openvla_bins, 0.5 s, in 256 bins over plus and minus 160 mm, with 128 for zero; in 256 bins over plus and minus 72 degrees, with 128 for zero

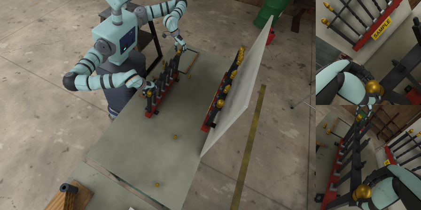R -50 -71 952, -4 54 84, 90 -35 27, 26, tips 12 20 104, 20 58 106, 6 58 106. L 150 -378 1159, -4 54 84, -88 -42 23, 26, tips 14 -20 104, 20 -58 105, 5 -58 105. Base. Camera 1015, 4 -54 -84

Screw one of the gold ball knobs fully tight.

128 127 129 125 172 197 31 128 132 127 128 125 127 128 125 127 128 128 129 125 176 202 31 128 124 127 128 130 127 128 130 127 128 128 128
